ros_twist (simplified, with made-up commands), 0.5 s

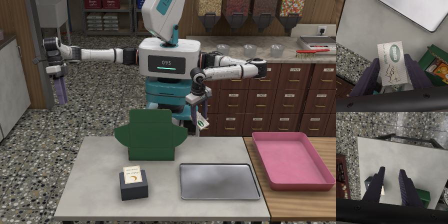R 545 -406 365, 24 18 -95, -96 -13 -27, 32. L 346 209 219, -15 8 -99, 73 -66 -16, 57. Base. Camera 1755 297 1072, -85 -15 -50, -18 98 1

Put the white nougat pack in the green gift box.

right_twist: {linear: {x: 0.000, y: 0.000, z: 0.000}, angular: {x: 0.00, y: 0.00, z: 0.00}}
right_gripper: {position: 0.032}
left_twist: {linear: {x: -0.031, y: -0.214, z: -0.017}, angular: {x: -0.01, y: -0.33, z: -0.66}}
left_gripper: {position: 0.055}
cmd_vel: {linear: {x: 0.000, y: 0.000}, angular: {z: 0.000}}
